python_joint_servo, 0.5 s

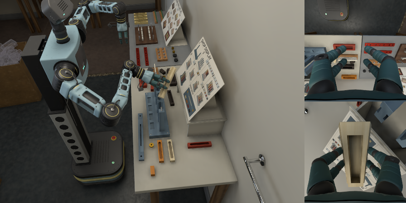R joints 61 38 -73 120 2 -98 -58, 564 -157 305, 87 -28 -41, -12 68 -72, 51, tips 19 -33 130, 19 34 131, -19 34 131, -19 -33 131. L joints 98 89 -84 131 99 -100 -48, 343 330 311, 0 1 -100, 0 100 1, 40, tips 19 28 131, 19 -28 131, -19 -29 131, -19 29 131. Torso joints 778. Base. Camera 439 -1088 1180, 4 68 -73, 99 -9 -4
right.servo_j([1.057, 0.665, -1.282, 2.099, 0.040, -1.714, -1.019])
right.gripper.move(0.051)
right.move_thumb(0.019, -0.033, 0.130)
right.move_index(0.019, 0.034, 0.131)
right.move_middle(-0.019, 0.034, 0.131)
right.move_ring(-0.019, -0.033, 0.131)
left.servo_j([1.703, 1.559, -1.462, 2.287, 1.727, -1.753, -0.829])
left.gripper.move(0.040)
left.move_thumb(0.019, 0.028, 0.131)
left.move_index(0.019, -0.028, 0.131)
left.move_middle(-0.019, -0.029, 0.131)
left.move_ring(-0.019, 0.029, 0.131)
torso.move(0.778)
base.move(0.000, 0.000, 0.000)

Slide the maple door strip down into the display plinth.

right.servo_j([1.162, 0.612, -1.433, 2.090, -0.024, -1.742, -1.294])
right.gripper.move(0.036)
right.move_thumb(0.019, -0.008, 0.123)
right.move_index(0.019, -0.006, 0.115)
right.move_middle(-0.019, -0.007, 0.115)
right.move_ring(-0.019, 0.006, 0.115)
left.servo_j([1.703, 1.369, -1.441, 2.182, 1.761, -1.784, -1.007])
left.gripper.move(0.042)
left.move_thumb(0.019, 0.029, 0.132)
left.move_index(0.019, -0.029, 0.131)
